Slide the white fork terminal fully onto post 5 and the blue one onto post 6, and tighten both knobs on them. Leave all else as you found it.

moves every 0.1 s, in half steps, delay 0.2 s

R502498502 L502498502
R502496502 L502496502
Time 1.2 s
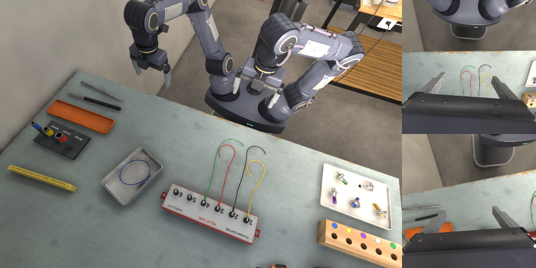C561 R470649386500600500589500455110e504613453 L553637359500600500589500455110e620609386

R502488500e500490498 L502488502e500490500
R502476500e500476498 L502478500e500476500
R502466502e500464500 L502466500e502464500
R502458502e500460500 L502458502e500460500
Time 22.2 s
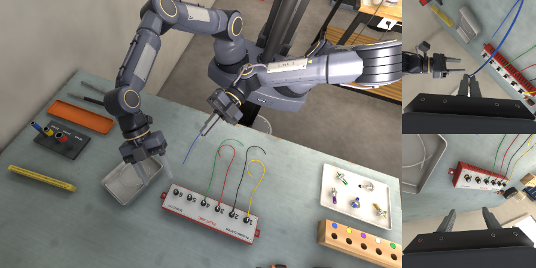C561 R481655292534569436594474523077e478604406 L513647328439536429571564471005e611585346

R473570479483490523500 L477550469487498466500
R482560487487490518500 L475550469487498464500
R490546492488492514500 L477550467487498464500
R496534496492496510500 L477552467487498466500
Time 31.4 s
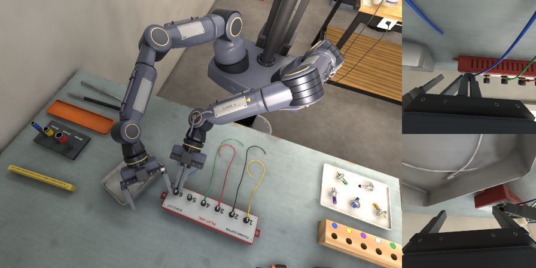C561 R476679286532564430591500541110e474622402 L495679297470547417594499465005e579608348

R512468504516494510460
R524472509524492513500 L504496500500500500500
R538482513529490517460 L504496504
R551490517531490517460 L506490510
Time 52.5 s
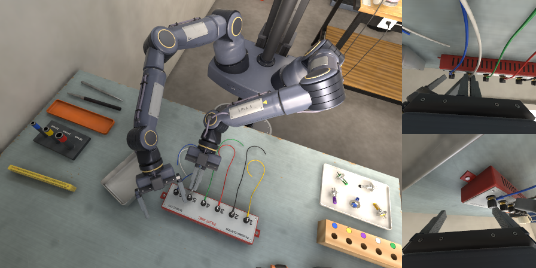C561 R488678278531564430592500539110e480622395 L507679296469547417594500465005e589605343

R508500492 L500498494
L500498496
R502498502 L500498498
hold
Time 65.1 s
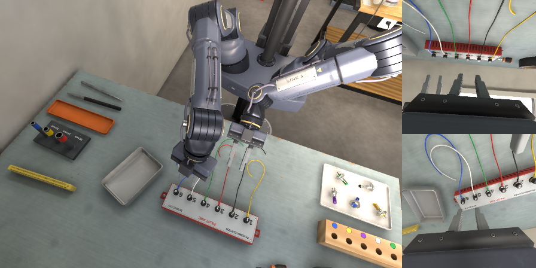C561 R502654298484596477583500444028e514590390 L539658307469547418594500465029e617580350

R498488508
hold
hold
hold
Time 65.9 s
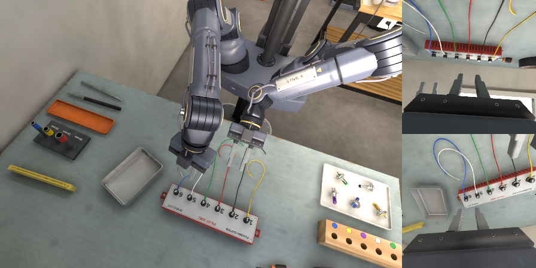C561 R501651299484596477583500444028e513588391 L539658307469547418594500465029e617580350

hold
hold
hold
hold
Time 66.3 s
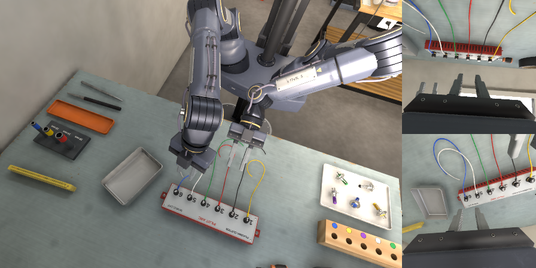C561 R501651299484596477583500444028e513588391 L539658307469547418594500465029e617580350

done
